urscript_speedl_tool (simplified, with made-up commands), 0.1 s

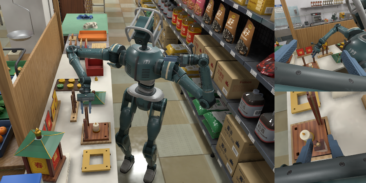R -299 1000 1262, 8 75 -65, -99 0 -13, 38. L 195 606 1290, -98 7 21, 22 32 92, 110. Base. Camera 1154, 2 55 84, 100 -4 0

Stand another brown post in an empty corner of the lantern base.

right: speedl(in_tool([0.004, 0.001, -0.035, 0.00, 0.00, 0.00]), a=5)
right: rq_move(168)
left: speedl(in_tool([0.000, 0.000, 0.000, 0.00, 0.00, 0.00]), a=5)
left: rq_move(0)
set_base([0.000, 0.000, 0.00])
